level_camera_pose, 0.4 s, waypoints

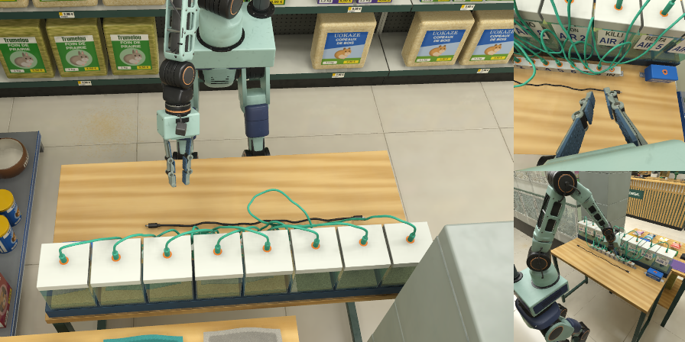R -126 1305 863, 1 86 -51, -90 -21 -37, 24. Camera 2280, 5 82 56, 100 -6 0
R468826466501586449410479463024

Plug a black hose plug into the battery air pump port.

R468830466486593467430467436024
